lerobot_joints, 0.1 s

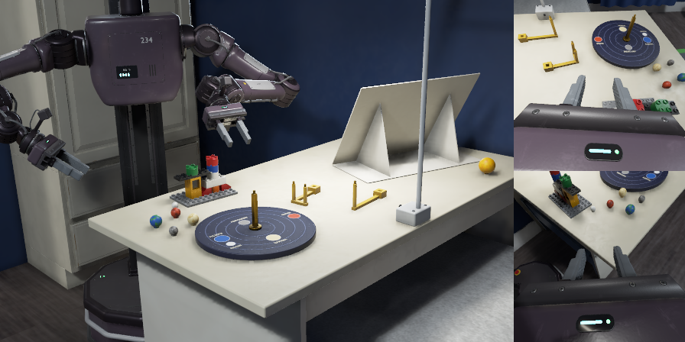R joints 66 64 -72 92 -48 30 -132, 556 -186 112, 22 79 -58, 96 -26 0, 45. L joints 12 56 -32 135 -3 -79 -109, 516 230 144, 82 21 -53, 25 -97 1, 44. Torso joints 623. Base. Camera 2162 -105 604, -93 22 -31, 24 97 -3
{"right_j1.pos": 66.3, "right_j2.pos": 64.4, "right_j3.pos": -71.8, "right_j4.pos": 91.9, "right_j5.pos": -48.3, "right_j6.pos": 30.4, "right_j7.pos": -131.7, "right_grip.pos": 41, "left_j1.pos": 12.1, "left_j2.pos": 55.8, "left_j3.pos": -32.0, "left_j4.pos": 135.1, "left_j5.pos": -2.9, "left_j6.pos": -79.0, "left_j7.pos": -108.5, "left_grip.pos": 40, "t1.pos": 623.2, "forward.pos": 0.0, "left.pos": 0.0, "turn_left.pos": 0.0}

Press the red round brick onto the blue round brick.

{"right_j1.pos": 66.4, "right_j2.pos": 64.5, "right_j3.pos": -71.8, "right_j4.pos": 92.0, "right_j5.pos": -48.4, "right_j6.pos": 30.4, "right_j7.pos": -131.6, "right_grip.pos": 41, "left_j1.pos": -4.8, "left_j2.pos": 45.2, "left_j3.pos": -12.1, "left_j4.pos": 135.6, "left_j5.pos": -2.8, "left_j6.pos": -71.6, "left_j7.pos": -125.5, "left_grip.pos": 40, "t1.pos": 621.9, "forward.pos": 0.2, "left.pos": -0.1, "turn_left.pos": 0.0}
